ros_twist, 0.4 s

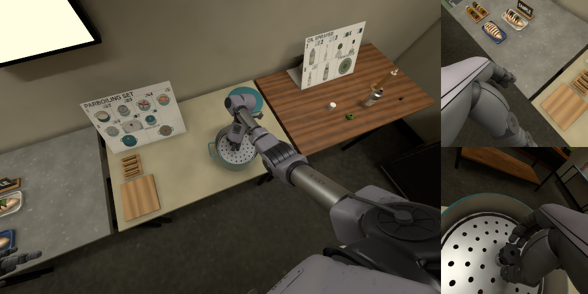R 472 -325 114, 1 -1 -100, -58 81 -1, 39, tips 14 20 124, 23 74 125, 5 74 125, -11 40 66, -27 38 59. L 426 385 446, 3 -51 -86, -47 -77 44, 96, tips 15 12 123, 26 -105 124, 5 -106 125, -16 -106 122, -40 -102 103. Base. Head -35 66. Camera 209 -34 933, 33 -23 -91, -57 -82 0

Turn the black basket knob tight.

right_twist: {linear: {x: 0.001, y: 0.001, z: -0.001}, angular: {x: 0.01, y: 0.00, z: 0.47}}
right_gripper: {position: 0.039}
right_thumb: {thumb_x: 0.000, thumb_y: 0.000, thumb_z: 0.000}
right_index: {index_x: 0.000, index_y: 0.000, index_z: 0.000}
right_middle: {middle_x: 0.000, middle_y: 0.000, middle_z: 0.000}
right_ring: {ring_x: 0.000, ring_y: 0.000, ring_z: 0.000}
right_little: {little_x: 0.000, little_y: 0.000, little_z: 0.000}
left_twist: {linear: {x: 0.000, y: 0.000, z: 0.000}, angular: {x: 0.00, y: 0.00, z: 0.00}}
left_gripper: {position: 0.096}
left_thumb: {thumb_x: 0.000, thumb_y: 0.000, thumb_z: 0.000}
left_index: {index_x: 0.000, index_y: 0.000, index_z: 0.000}
left_middle: {middle_x: 0.000, middle_y: 0.000, middle_z: 0.000}
left_ring: {ring_x: 0.000, ring_y: 0.000, ring_z: 0.000}
left_little: {little_x: 0.000, little_y: 0.000, little_z: 0.000}
cmd_vel: {linear: {x: 0.000, y: 0.000}, angular: {z: 0.000}}
head: {pan: 0.00, tilt: 0.00}
